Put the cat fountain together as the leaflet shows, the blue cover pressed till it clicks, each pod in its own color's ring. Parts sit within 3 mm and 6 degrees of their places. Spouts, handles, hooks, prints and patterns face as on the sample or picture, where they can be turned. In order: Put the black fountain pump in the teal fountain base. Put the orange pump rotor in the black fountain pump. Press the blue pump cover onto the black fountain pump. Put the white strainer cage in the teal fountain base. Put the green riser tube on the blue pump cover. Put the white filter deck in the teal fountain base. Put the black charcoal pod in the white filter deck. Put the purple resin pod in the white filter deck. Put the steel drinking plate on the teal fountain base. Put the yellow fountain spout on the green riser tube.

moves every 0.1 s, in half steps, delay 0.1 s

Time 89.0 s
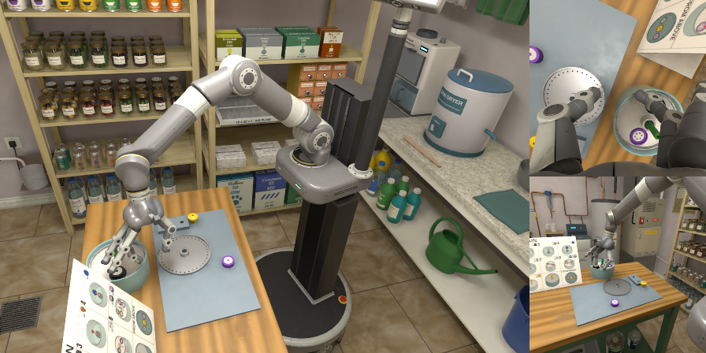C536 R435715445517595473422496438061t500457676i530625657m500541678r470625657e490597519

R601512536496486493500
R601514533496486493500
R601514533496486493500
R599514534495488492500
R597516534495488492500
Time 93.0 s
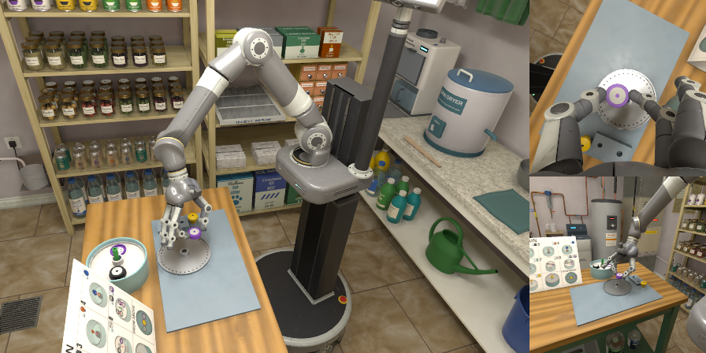C536 R451715472527590465423498436038t500468676i530598675m500529678r470594677e494588538

R402486502500518500500t500507498i500496502m500490497r500501500
R404486497500516500500t500508497m500487496
R404486487499516503500t500510497m500485495
R405486480499518503500t500511497m500483495
R408486473500518500500t500513497m500481494
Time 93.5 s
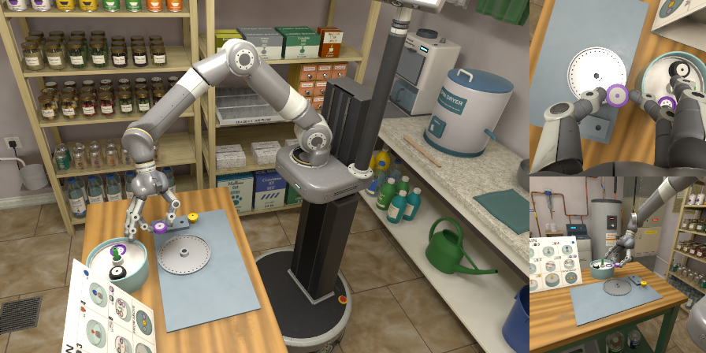C536 R423711470520590461414498450037t500468675i530595677m500529678r470595677e484598535

R408488466500516500500t500514496m500479493
R408496463499516503500
R415504462499516503500
R431520470499512503500
R454536479498508501500
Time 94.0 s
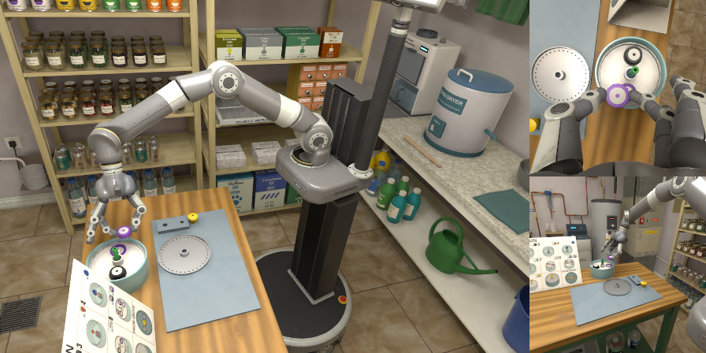C536 R400712461515590459408498462036t500469675i530595677m500529678r470595677e473614527

R476534489
R492524495499502503500
Rt500511497m500482495
Rt500507498i500499500m500489497r500499500
Rt500505499m500491498
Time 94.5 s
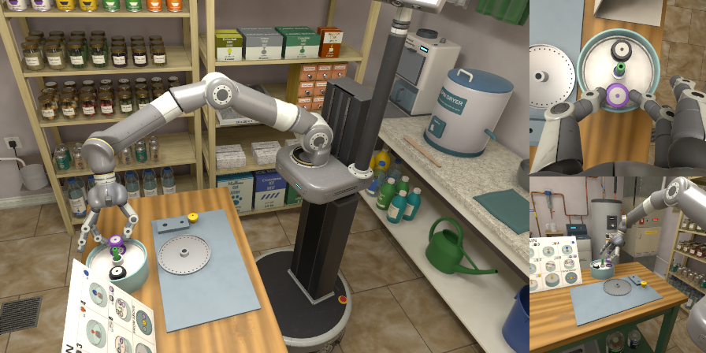C536 R397717459514590458407498464037t500469675i530594677m500529678r470594677e471619526

hold
R500502500
R502508499i500501500
R503516501
R503524501
R503528501
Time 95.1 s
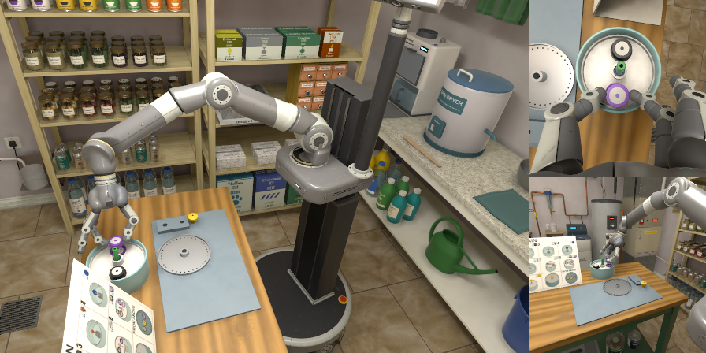C536 R397720459514590458407497464038t500468676i530595677m500529678r470594677e470620526

R502526499
R502520499
R500514500
R500508500t500505499m500493498
Rt500502500m500498500
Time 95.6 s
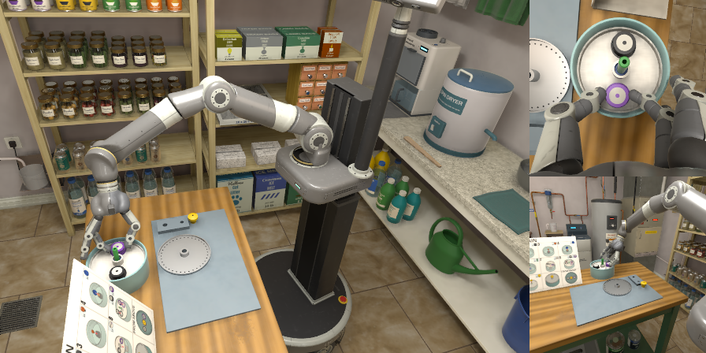C536 R397725459514590458407498464038t500468676i530595677m500529678r470594677e469623525

R500502500t500499500m500501500
Rt500498500m500502500
Rt500497500m500503500
Rt500497500
Rt500498500i500502499r500502499
Ri500516491r500516492
